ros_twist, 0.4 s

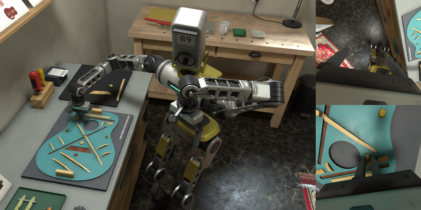R 395 -443 34, 0 0 -100, 62 -79 0, 16. L 341 265 425, 0 0 -100, 0 -100 0, 110. Base. Camera 930 755 1181, -53 -56 -64, -74 67 3

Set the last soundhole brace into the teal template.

right_twist: {linear: {x: -0.031, y: -0.008, z: 0.063}, angular: {x: 0.00, y: 0.00, z: 0.00}}
right_gripper: {position: 0.016}
left_twist: {linear: {x: 0.000, y: 0.000, z: 0.000}, angular: {x: 0.00, y: 0.00, z: 0.00}}
left_gripper: {position: 0.110}
cmd_vel: {linear: {x: 0.000, y: 0.000}, angular: {z: 0.000}}
